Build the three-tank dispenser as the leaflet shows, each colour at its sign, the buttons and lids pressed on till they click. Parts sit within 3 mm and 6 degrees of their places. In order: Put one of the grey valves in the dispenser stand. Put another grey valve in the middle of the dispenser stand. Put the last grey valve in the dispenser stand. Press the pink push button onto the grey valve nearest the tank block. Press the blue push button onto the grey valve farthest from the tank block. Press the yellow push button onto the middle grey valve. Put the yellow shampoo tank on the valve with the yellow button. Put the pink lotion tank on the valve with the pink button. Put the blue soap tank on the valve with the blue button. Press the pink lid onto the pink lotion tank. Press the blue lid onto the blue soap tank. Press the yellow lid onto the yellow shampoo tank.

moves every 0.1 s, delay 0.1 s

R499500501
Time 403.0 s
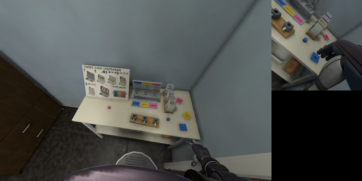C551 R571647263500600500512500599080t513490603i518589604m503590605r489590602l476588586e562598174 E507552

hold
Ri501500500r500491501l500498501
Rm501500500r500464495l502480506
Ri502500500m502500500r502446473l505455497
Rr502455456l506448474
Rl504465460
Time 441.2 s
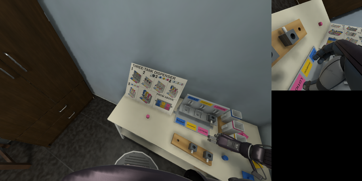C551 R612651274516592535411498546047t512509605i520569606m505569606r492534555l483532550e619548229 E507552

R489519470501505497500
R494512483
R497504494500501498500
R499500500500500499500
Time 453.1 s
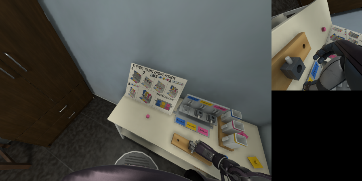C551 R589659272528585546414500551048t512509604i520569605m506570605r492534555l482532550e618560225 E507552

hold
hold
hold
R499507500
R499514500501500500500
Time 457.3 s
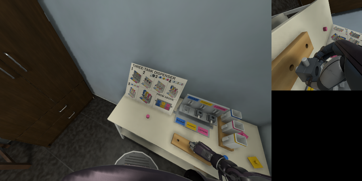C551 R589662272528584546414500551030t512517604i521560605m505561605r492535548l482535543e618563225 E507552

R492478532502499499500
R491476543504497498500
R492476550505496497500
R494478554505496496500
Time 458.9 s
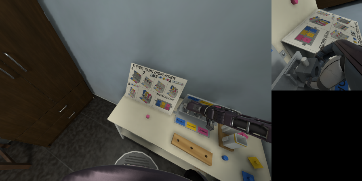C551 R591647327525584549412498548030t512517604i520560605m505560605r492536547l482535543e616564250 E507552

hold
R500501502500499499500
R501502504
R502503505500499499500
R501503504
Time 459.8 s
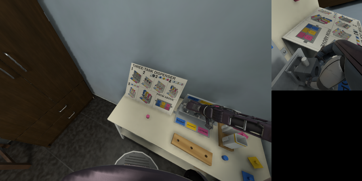C551 R592649329526583549412499547030t512517604i520560605m505560605r492536547l482535543e615566252 E507552

R499506499
R499507500
R499507500
R499506500
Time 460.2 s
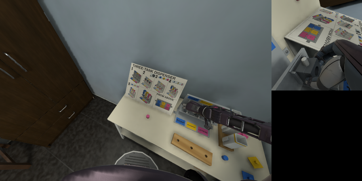C551 R592652329526583549412499547030t512517604i520560605m505560605r492536547l482535543e614568252 E507552

Rt502527492m500488496
hold
R499500499
hold
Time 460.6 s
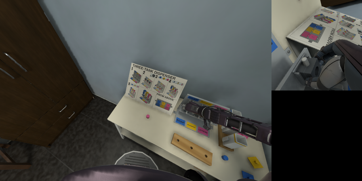C551 R592654329526583549412499547030t512517604i520560605m505560605r492536547l482535543e614570252 E507552

Rt502521494i498489497m500491497
R499499500t501507499i499496499m500497499
Rt500499500i500501500m500501500
R499498500t500497500i501503500m500503500
Rt500495500i500505500m500505500
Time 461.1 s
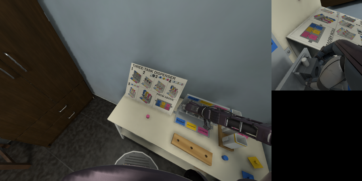C551 R592654329526583549412499547033t512515605i520561605m506561605r492536547l482535543e614570252 E507552

R498494499t501492500i500510500m500510500r500500503l500499503
R498490498t501494500i500507500m500506500r500499503
R498483497t501497500i500504500r500498506l501498505
R497480497r500499504l500499502
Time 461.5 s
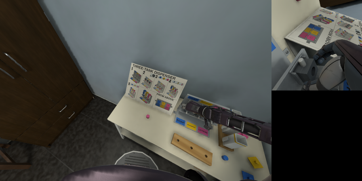C551 R592651328526583549412499548048t513508605i520569606m506570605r492535549l482534545e614568252 E507552

R497486498t500501500r500500503l501498503
R498494499r500500502l500499502
Rr500499502
Rr500500502l500500501
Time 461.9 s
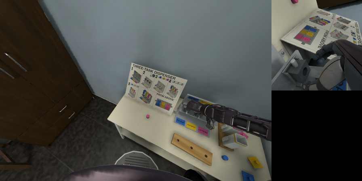C551 R591646328526583549412499548048t513509605i520569606m506569605r492534554l482532548e616563251 E507552

R498499500t500505500i500495500m500495500r500500502l500500501
R492493498t500507500i499497500m500497500r500500501
R483489497t500504500i500496500m500496500
R470492495499500501500t500509499i499495499m500496499r500500499
R459499494497500502500t500500499i500499500m500499500r499500500e497507507
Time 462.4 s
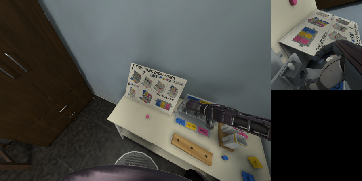C551 R588644327526583549412499547039t513514605i520566606m506566605r492534555l482532550e616561251 E507552

R454505496493501505500t500499500r499500500e494506517
R455510497488502508500i500501500r500500501e490502529
R455513499485502509500e486501536
R452516500484503509500e483505537
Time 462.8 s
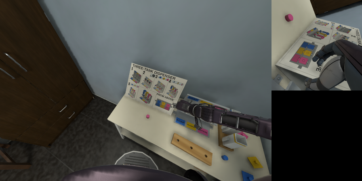C551 R571646325521589540413498549037t513515604i520565605m506565605r491534555l482532550e614563258 E507552

R450518500486504509500e479509538
R451519500487505508500e477515534
R451520501488505507500
R451522502488506507500
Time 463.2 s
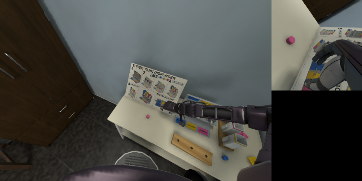C551 R551653325510597520416498554038t513514604i520564605m506565605r492534556l482532550e605567273 E507552

R452524504489508507500
R456524504490508506500
R465521503493506504500
R475517502497503502500
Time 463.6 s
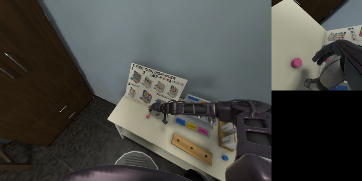C551 R532663326502600503422500563038t513514604i520564605m506565605r492534556l482532550e593577283 E507552

R487509501499501501500
R495503499
hold
hold
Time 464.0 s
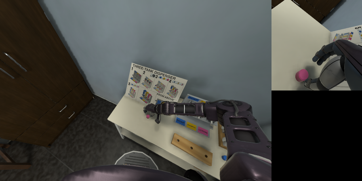C551 R525668326500600499424500565038t513514604i520564605m506565605r492534556l482532550e588582286 E507552

hold
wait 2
R500499500
hold
hold
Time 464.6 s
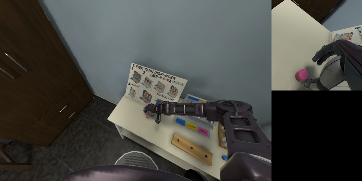C551 R526668326500600500424500565038t513514604i520564605m506565605r492534556l482532550e588582286 E507552

R499500499
hold
R499504499
R499511499
R499517499
R499519498501500499500
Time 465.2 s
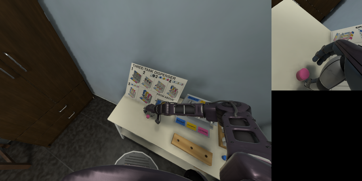C551 R526670326500600500424500565038t513514604i520564605m506565605r492534556l482532550e588583286 E507552

R499517499
R499514499
R499510499
R499507500
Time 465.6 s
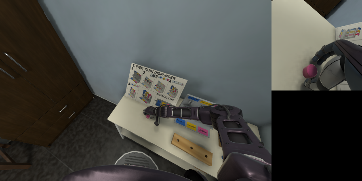C551 R526677326501600500424500565038t513514604i520564605m506565605r492534556l482532550e585588285 E507552

R499504500
hold
R499500499
hold
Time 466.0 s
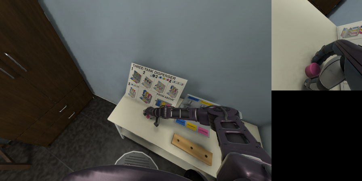C551 R526679326501600500424500565038t513514604i520564605m506565605r492534556l482532550e584590284 E507552

hold
Rt500505500i500496500m500495500
hold
Rt500505500i500496500
Rt500505500i500496500m500495500
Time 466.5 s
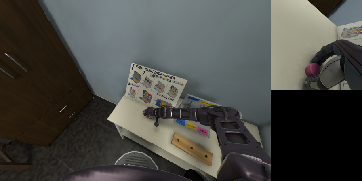C551 R526679326501600500424500565030t513518604i520561605m506561605r492534556l482532550e584590284 E507552

Rt500504500i500496500m500495500
Rt500504500i500496500m500495500
Rt500504500i500496500m500495500
Rt500499500i500496500m499500500
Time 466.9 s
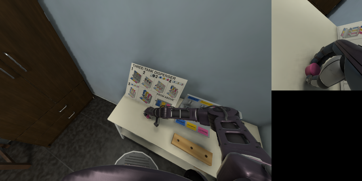C551 R526679326501600500424500565022t513521605i520556605m506556605r492534556l482532550e584590284 E507552

Ri500496500m500501500
Rt500505499i500499500m500498499r500500499
Rt501513497i500498499m500494498r500500498l501501499
Rt501515496i500497499m500493498l501500498
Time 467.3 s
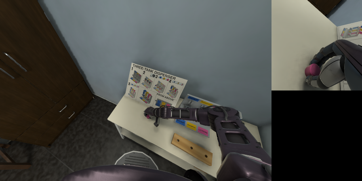C551 R526679326501600500424500565022t513521605i520555605m505556605r492534555l482532550e584590284 E507552

R499498500t501511497m500495498r500500497
R499496500t501511497i499495498m500494498l501500498
R499492499i499494498r500500498l501500498
R499488499m499493497r500500498
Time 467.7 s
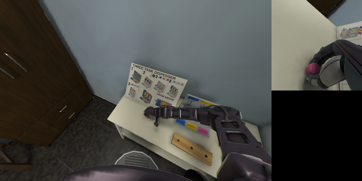C551 R526678326501600500424500565019t513523604i520555605m506556605r492534553l483533547e584589284 E507552

R499485499t501511497r500500498l500500498
R499483499t501512497r500500498l500500498
R499486500m500493498r500500498
R499493500r500500498l500501498
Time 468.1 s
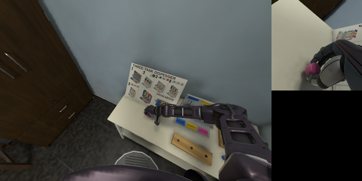C551 R525672326501600501424500565019t513523604i520555605m505555605r492534550l483533545e587586285 E507552

Rt501513497r500501498
Rt501513496i499494498
Ri499493498l500501499
R502498497503499498500t501514496m500492497r499501499
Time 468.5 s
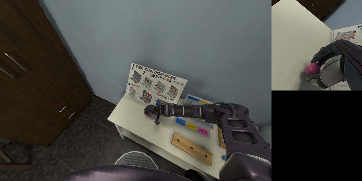C551 R526671326501600500424500565019t513523604i520555605m505555605r492534548l482534543e587585285 E507552

R508496494508498495500
R518494489513497493500l500501500e521508474
R530493484516497491500t501515496r500501499e527506465
R539493480517497490500i498493498
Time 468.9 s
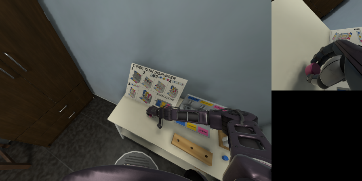C551 R531669323508599513422498562019t513523604i520555605m505555605r491535548l482535543e592587279 E507552

R546494478516497490500
R550494478516497491500
R551494478515497491500
R551495478515497491500
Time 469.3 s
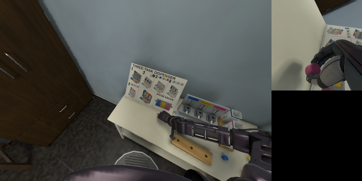C551 R551666316520591536419495558019t513523604i519555605m505555605r491536547l482535543e604587260 E507552

R551495478515498491500
R552494479515498491500e514488455
R552494480515498490500e511485463
R552494481516498490500e509483470
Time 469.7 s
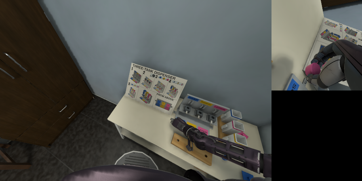C551 R573663307530578555416494554019t513523604i519555605m505555605r491536547l482535543e612583240 E507552

R551493482517498490500
R549493484517497489500
R545493486517497489500
R542494488517498489500
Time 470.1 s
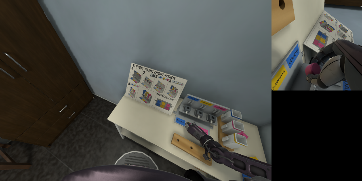C551 R595660300538559572414495550019t513523604i519555605m505555605r491536547l482535543e615577230 E507552

R538494490517498490500
R535495492517498489500
R531497495517499489500
R526498498517499489500
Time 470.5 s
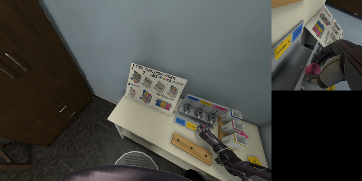C551 R611657297542534584411496546019t513523604i519555605m505555605r491536547l482535543e614577228 E507552

R522498500517499489500
R517500503516499489500
R512501506515499490500
R506501505511500492500
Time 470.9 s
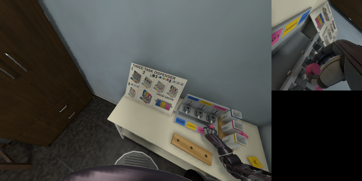C551 R619656297543507590410499543019t513523604i519555605m505555605r491536547l482535543e610587229 E507552

R502501503
hold
hold
R499499500500500500500
hold
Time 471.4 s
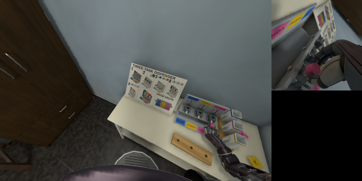C551 R621656298543498590410500543019t513523604i519555605m505555605r491536547l482535543e607593231 E507552

hold
R500500503501501500500
R501500506502501499500
R501500507e495507500
R501500506e496505498
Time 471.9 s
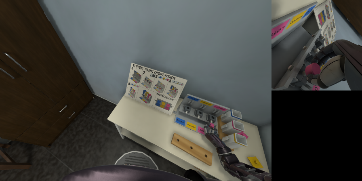C551 R621656299544496590410500544019t513523604i519555605m505555605r491536547l482535543e606594231 E507552

R501500504
R501499504
R502499505
R502500506
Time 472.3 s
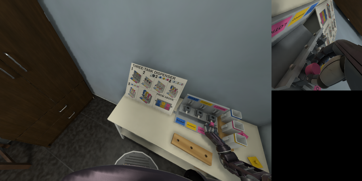C551 R622656301544496590410500544019t513523604i519555605m505555605r491536547l482535543e606595231 E507552

R502500506
R501499505
R500499503
Rt500515495m500491496
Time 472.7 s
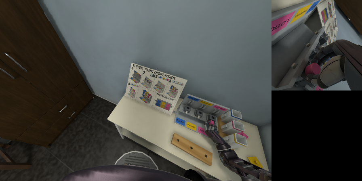C551 R623656303544496590410500544019t513523604i519555605m505555605r491536547l482535543e605596233 E507552

hold
hold
hold
hold
